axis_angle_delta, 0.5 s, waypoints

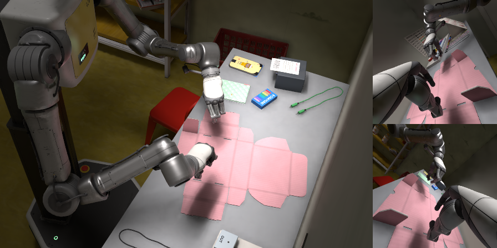R 546 -172 947, 24 25 -94, 25 92 31, 17, tips 16 27 122, 17 74 123, 7 47 81, -11 44 72. L 546 39 947, 24 -25 -94, -24 92 -30, 17, tips 16 -27 123, 18 -74 124, 7 -47 80, -11 -44 71. Base. Camera 620 -1074 2152, -10 66 -74, 98 19 3

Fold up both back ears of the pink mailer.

right position: 9.3 -5.6 -4.0; rotation: -0.97 0.22 -0.02 7.2; gripper: 1.8; thumb: -0.1 -0.1 0.0; index: 0.0 0.0 0.1; middle: 0.0 0.0 0.0; ring: 0.0 0.0 -0.1
left position: 9.4 5.4 -3.8; rotation: 0.97 0.23 0.03 6.6; gripper: 1.7; thumb: 0.0 0.0 0.0; index: -0.1 0.0 0.0; middle: 0.0 0.0 0.0; ring: 0.0 0.0 0.0
base: 0.0 -0.1 0.0
